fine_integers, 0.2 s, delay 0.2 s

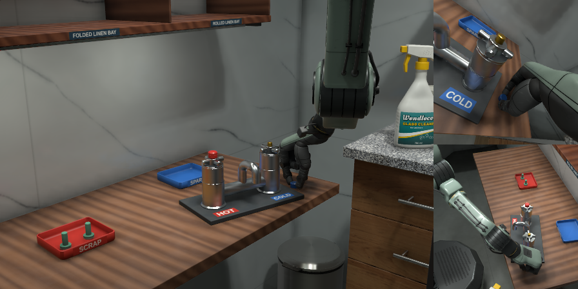R 353 -524 19, 0 0 -100, 88 -48 0, 6, tips 19 39 148, 21 74 150, 8 53 83, -13 49 74. Camera -122 720 517, 48 -83 -29, -87 -49 -1
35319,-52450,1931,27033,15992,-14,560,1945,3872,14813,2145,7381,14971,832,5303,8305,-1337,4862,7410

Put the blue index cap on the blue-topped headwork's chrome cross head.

35324,-52465,2176,27032,15993,-15,0,2127,5211,14400,2353,5990,14565,835,5306,7767,-1337,4976,6968
